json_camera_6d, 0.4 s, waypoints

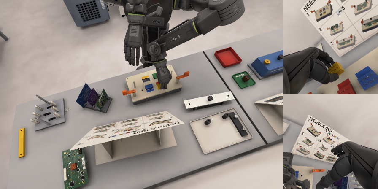R -12 -165 596, 7 46 89, -22 87 -43, 81, tips 13 -10 103, 18 89 104, 3 90 105, -11 90 102, -24 88 86. L 104 -50 780, 7 47 88, -36 -81 46, 19, tips 13 -22 105, 20 -54 105, 6 -54 105, -8 -35 47, -18 -35 42. Base. Camera 794, -7 -46 -89
{"right": {"position": [-0.012, -0.165, 0.596], "rotation": [0.974, 0.164, -0.156, -0.217, 0.874, -0.435], "gripper": 0.081, "thumb": [0.013, -0.010, 0.103], "index": [0.018, 0.089, 0.104], "middle": [0.003, 0.090, 0.105], "ring": [-0.011, 0.090, 0.102], "little": [-0.024, 0.088, 0.086]}, "left": {"position": [0.104, -0.050, 0.780], "rotation": [-0.931, 0.349, -0.110, -0.359, -0.812, 0.460], "gripper": 0.019, "thumb": [0.013, -0.022, 0.105], "index": [0.020, -0.054, 0.105], "middle": [0.006, -0.054, 0.105], "ring": [-0.008, -0.035, 0.047], "little": [-0.018, -0.035, 0.042]}, "base": [0.000, 0.000, 0.000]}

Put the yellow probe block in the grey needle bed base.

{"right": {"position": [-0.013, -0.165, 0.596], "rotation": [0.974, 0.164, -0.158, -0.217, 0.873, -0.436], "gripper": 0.081, "thumb": [0.013, -0.010, 0.103], "index": [0.018, 0.089, 0.104], "middle": [0.003, 0.090, 0.105], "ring": [-0.011, 0.090, 0.102], "little": [-0.024, 0.088, 0.086]}, "left": {"position": [0.031, -0.104, 0.825], "rotation": [-0.953, 0.293, -0.081, -0.296, -0.835, 0.464], "gripper": 0.004, "thumb": [0.014, -0.039, 0.100], "index": [0.019, -0.045, 0.102], "middle": [0.005, -0.045, 0.102], "ring": [-0.008, -0.035, 0.048], "little": [-0.018, -0.035, 0.042]}, "base": [0.000, 0.000, 0.000]}
